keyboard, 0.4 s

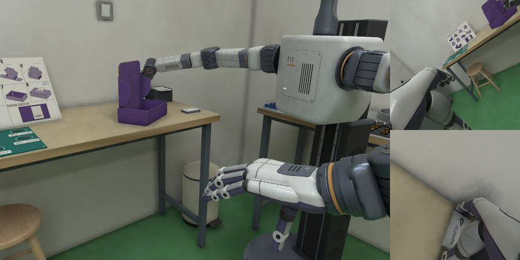R -306 350 1598, -3 100 0, -63 -2 78, 96, tips 15 -12 123, 21 105 125, 4 106 126, -13 107 122, -28 104 102. L 85 255 377, -36 89 27, 73 45 -52, 96, tips 15 12 123, 21 -104 125, 4 -107 126, -13 -107 122, -27 -101 104. Camera 1186, 1 31 95, 100 -3 0

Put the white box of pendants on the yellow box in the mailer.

R> x10 thumb 0 10 1 index 0 -7 1 middle 0 -5 0 ring 0 -4 0 little 0 -4 2
